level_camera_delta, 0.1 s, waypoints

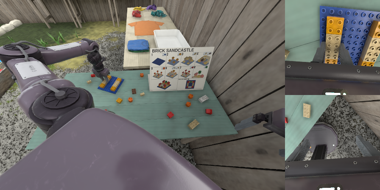R 377 329 56, 0 100 0, 77 0 -63, 110. L -303 571 533, 0 100 0, 95 0 -32, 30. Base. Head 39 55. Camera 598, 0 82 57, 100 0 0

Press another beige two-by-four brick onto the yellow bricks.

R500500499500500500500 L500502500499502500515 B500500501 E495500
